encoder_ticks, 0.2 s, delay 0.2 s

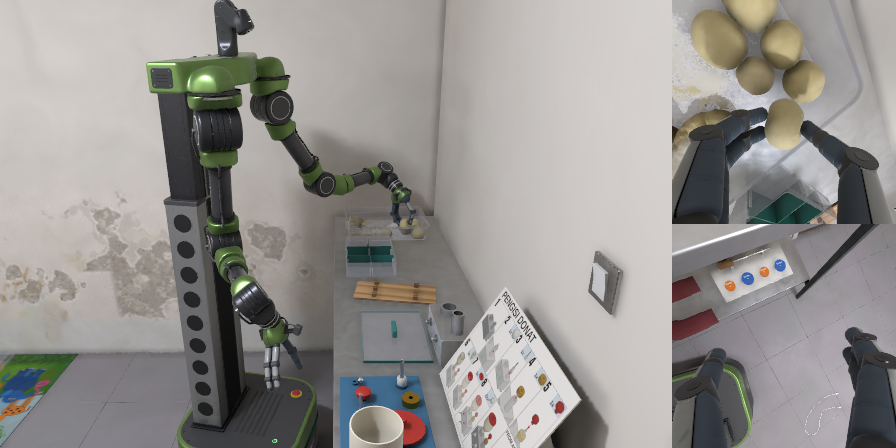R joints 55 -17 109 32 -99 38, 321 -438 803, 32 -28 -91, -16 -96 24, 126, tips 0 -75 146, 12 74 147, -12 74 147. L joints 51 27 66 55 -85 97, 533 583 879, 23 -13 -97, 83 -49 26, 34, tips 0 26 145, 12 -26 147, -12 -26 147. Torso joints 672. Base. Camera 717 -1535 1672, -21 91 -36, 98 22 -1
2672,1859,3291,2408,916,2484,126,0,-75,146,12,74,147,-12,74,147,2630,2352,2805,2670,1084,3155,34,0,26,145,12,-26,147,-12,-26,147,672,0,0,2048

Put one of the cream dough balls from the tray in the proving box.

2672,1859,3291,2408,916,2484,126,0,-75,146,12,74,147,-12,74,147,2630,2352,2820,2669,1075,3169,32,0,24,145,12,-25,147,-12,-24,146,672,0,0,2048
